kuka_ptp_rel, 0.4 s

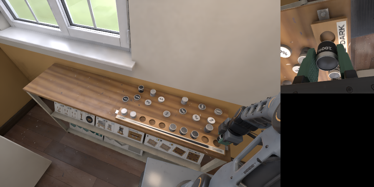R joints 25 16 134 0 30 -109, 353 -135 90, 0 0 -100, -100 10 0, 35. Torso joints 455. Base. Camera 14 186 718, 62 16 -77, 25 -97 0

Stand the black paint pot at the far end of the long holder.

PTP_REL {A1 -0.14, A2 5.70, A3 -0.07, A4 -0.02, A5 -5.64, A6 0.16}
GRIP(23.8)
